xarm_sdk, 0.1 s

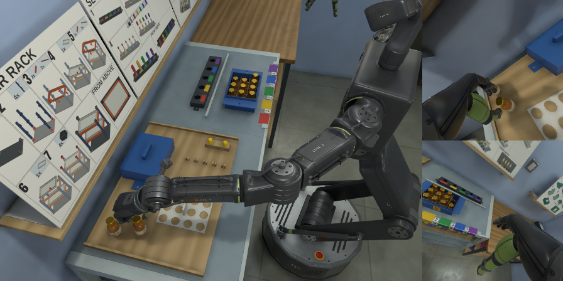R 314 -371 1168, 0 0 -100, 100 0 0, 96, tips 15 -12 123, 21 106 124, 4 106 125, -13 107 122, -28 104 102. L 519 678 946, 0 -1 -100, -97 -26 0, 38, tips 15 -20 124, 24 -73 126, 6 -73 125, -10 -40 66, -21 -39 59. Base. Camera 112 956 1778, 32 -58 -75, -88 -48 0
right.set_servo_cartesian([313.7, -371.3, 1167.8, -180.0, 0.0, 90.0])
right.set_gripper_position(850)
right.move_thumb(14.9, -12.0, 123.1)
right.move_index(21.1, 105.6, 124.2)
right.move_middle(3.9, 106.3, 125.3)
right.move_ring(-12.5, 106.7, 121.6)
right.move_little(-28.1, 104.3, 102.2)
left.set_servo_cartesian([518.5, 677.9, 946.4, 179.9, -0.4, -75.2])
left.set_gripper_position(333)
left.move_thumb(15.5, -20.4, 124.4)
left.move_index(23.8, -72.9, 125.6)
left.move_middle(6.2, -73.1, 124.9)
left.move_ring(-9.6, -40.0, 65.7)
left.move_little(-21.3, -39.1, 59.4)
base.move(0.0, 0.0, 0.0)

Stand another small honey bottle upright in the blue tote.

right.set_servo_cartesian([313.5, -371.4, 1167.8, -180.0, 0.0, 90.0])
left.set_servo_cartesian([518.3, 675.9, 946.0, 179.9, -0.4, -75.2])
left.set_gripper_position(335)
left.move_thumb(15.1, -19.8, 124.5)
left.move_index(23.7, -73.7, 125.4)
left.move_middle(6.2, -73.2, 124.8)
left.move_little(-21.1, -39.1, 59.2)
